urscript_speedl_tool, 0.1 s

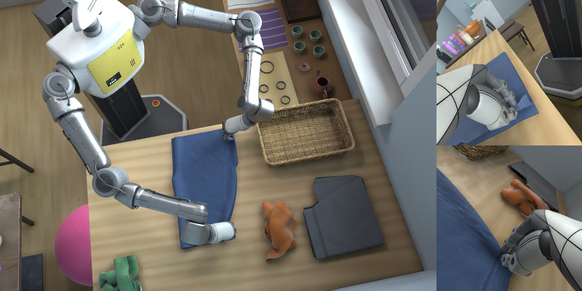R -35 1504 250, -4 100 0, 98 4 19, 0, tips 18 45 133, 25 60 135, 7 59 134, -11 55 132. L 2 1500 674, -4 100 0, 98 4 19, 0, tips 18 -47 133, 25 -61 135, 7 -61 134, -11 -58 131. Base. Camera 1534, -3 92 38, 100 4 0

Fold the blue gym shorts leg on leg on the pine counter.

speedl(in_tool([0.001, 0.003, 0.024, 0.00, 0.00, 0.00]), a=5) # right
rq_move(254) # right
set_thumb([0.000, 0.000, 0.000]) # right
set_index([0.000, 0.000, 0.000]) # right
set_middle([0.000, 0.000, 0.000]) # right
set_ring([0.000, 0.000, 0.000]) # right
speedl(in_tool([0.001, 0.005, 0.035, 0.00, 0.00, 0.00]), a=5) # left
rq_move(255) # left
set_thumb([0.000, 0.000, 0.000]) # left
set_index([0.000, 0.000, 0.000]) # left
set_middle([0.000, 0.000, 0.000]) # left
set_ring([0.000, 0.000, 0.000]) # left
set_base([0.000, 0.000, 0.00])
